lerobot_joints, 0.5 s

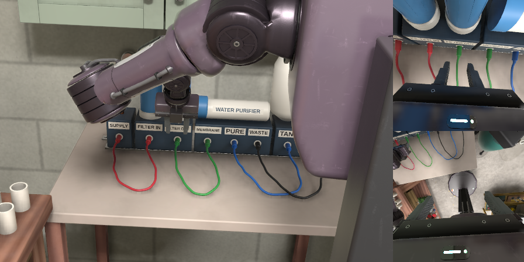R joints 163 -3 -116 82 -80 75 163, 373 44 588, 0 0 -100, 0 -100 0, 110. L joints 20 55 -23 89 -60 -38 91, 551 393 109, 42 6 -91, 12 -99 -1, 36. Torso joints 847. Base. Camera -613 203 686, 89 10 -44, 14 -99 4
{"right_j1.pos": 162.6, "right_j2.pos": -2.8, "right_j3.pos": -115.9, "right_j4.pos": 82.2, "right_j5.pos": -80.3, "right_j6.pos": 75.3, "right_j7.pos": 163.2, "right_grip.pos": 100, "left_j1.pos": 19.6, "left_j2.pos": 54.9, "left_j3.pos": -22.9, "left_j4.pos": 89.3, "left_j5.pos": -59.6, "left_j6.pos": -37.9, "left_j7.pos": 91.2, "left_grip.pos": 33, "t1.pos": 846.6, "forward.pos": 0.0, "left.pos": 0.0, "turn_left.pos": 0.0}

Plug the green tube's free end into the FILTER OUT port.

{"right_j1.pos": 162.5, "right_j2.pos": -3.0, "right_j3.pos": -116.2, "right_j4.pos": 82.0, "right_j5.pos": -80.2, "right_j6.pos": 75.3, "right_j7.pos": 163.1, "right_grip.pos": 100, "left_j1.pos": 10.2, "left_j2.pos": 63.3, "left_j3.pos": -16.6, "left_j4.pos": 103.3, "left_j5.pos": -63.9, "left_j6.pos": -35.5, "left_j7.pos": 102.2, "left_grip.pos": 33, "t1.pos": 846.5, "forward.pos": 0.1, "left.pos": -0.1, "turn_left.pos": 0.0}
